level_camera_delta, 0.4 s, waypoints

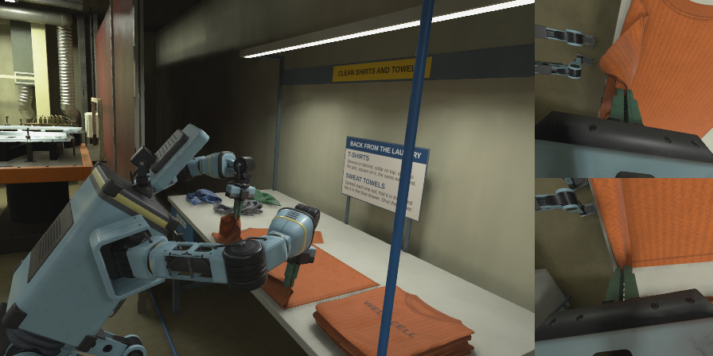R 95 531 1036, -19 98 -11, 85 22 49, 4. L -100 454 1450, -11 99 -5, 86 12 50, 3. Base. Camera 1404, 1 20 98, 100 -6 0

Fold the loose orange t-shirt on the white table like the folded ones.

R513507507494500510497 L533518518494500510499
